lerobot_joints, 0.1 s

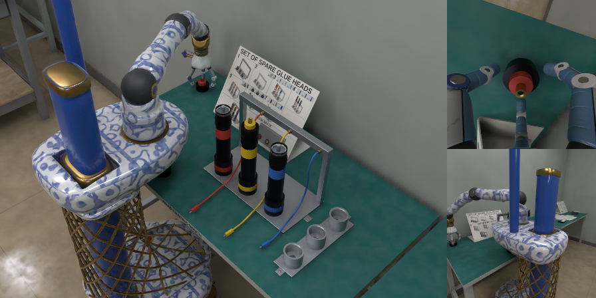R joints -30 80 5 50 -6 52 49, 576 325 754, -1 -1 -100, 97 -25 -1, 76, tips 0 -45 147, 40 23 146, -41 23 147. Torso joints 595. Base. Camera -637 -1176 2132, 49 55 -68, 74 -67 0
{"j1.pos": -30.3, "j2.pos": 79.6, "j3.pos": 4.6, "j4.pos": 49.5, "j5.pos": -5.9, "j6.pos": 51.7, "j7.pos": 49.3, "grip.pos": 53, "thumb_x.pos": 0.0, "thumb_y.pos": -45.1, "thumb_z.pos": 146.9, "index_x.pos": 40.0, "index_y.pos": 22.7, "index_z.pos": 146.4, "middle_x.pos": -40.5, "middle_y.pos": 23.3, "middle_z.pos": 146.8, "t1.pos": 595.5, "forward.pos": 0.0, "left.pos": 0.0, "turn_left.pos": 0.0}

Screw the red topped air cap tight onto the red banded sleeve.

{"j1.pos": -30.4, "j2.pos": 81.6, "j3.pos": 4.5, "j4.pos": 48.0, "j5.pos": -5.9, "j6.pos": 50.9, "j7.pos": 49.2, "grip.pos": 48, "thumb_x.pos": 0.0, "thumb_y.pos": -40.1, "thumb_z.pos": 146.9, "index_x.pos": 36.0, "index_y.pos": 20.7, "index_z.pos": 146.4, "middle_x.pos": -36.5, "middle_y.pos": 21.3, "middle_z.pos": 146.8, "t1.pos": 595.5, "forward.pos": 0.0, "left.pos": 0.0, "turn_left.pos": 0.0}
